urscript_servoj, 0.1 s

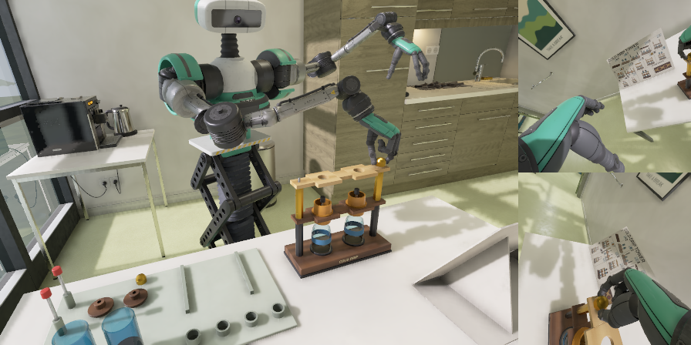R joints 74 4 -66 75 44 -74 33, 558 123 1019, -1 -1 -100, 87 50 -1, 8, tips 8 30 125, 24 62 125, 7 45 69, -10 41 62, -22 41 56. L joints 88 98 -56 103 93 -81 6, 410 489 1205, -1 0 -100, -100 1 1, 96, tips 15 12 123, 21 -106 124, 4 -106 125, -13 -107 122, -28 -104 102. Torso joints 307. Base. Camera 952 -597 1309, -74 55 -38, 62 79 -5
servoj([1.2920, 0.0719, -1.1541, 1.3119, 0.7763, -1.2981, 0.5840]) # right
rq_move(234) # right
set_thumb([0.008, 0.030, 0.125]) # right
set_index([0.024, 0.062, 0.125]) # right
set_middle([0.007, 0.045, 0.069]) # right
set_ring([-0.010, 0.041, 0.062]) # right
set_little([-0.022, 0.041, 0.056]) # right
servoj([1.5349, 1.7036, -0.9774, 1.7979, 1.6314, -1.4110, 0.1105]) # left
rq_move(0) # left
set_thumb([0.015, 0.012, 0.123]) # left
set_index([0.021, -0.106, 0.124]) # left
set_middle([0.004, -0.106, 0.125]) # left
set_ring([-0.013, -0.107, 0.122]) # left
set_little([-0.028, -0.104, 0.102]) # left
set_torso([0.307])
set_base([0.000, 0.000, 0.0000])

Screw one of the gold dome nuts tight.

servoj([1.2922, 0.0716, -1.1548, 1.3129, 0.7758, -1.2999, 0.5855]) # right
rq_move(255) # right
set_thumb([0.020, 0.048, 0.118]) # right
set_index([0.018, 0.046, 0.118]) # right
set_middle([0.007, 0.045, 0.068]) # right
set_little([-0.021, 0.041, 0.055]) # right
servoj([1.5352, 1.7048, -0.9773, 1.7988, 1.6322, -1.4108, 0.1104]) # left
set_base([0.000, 0.000, -0.0003])
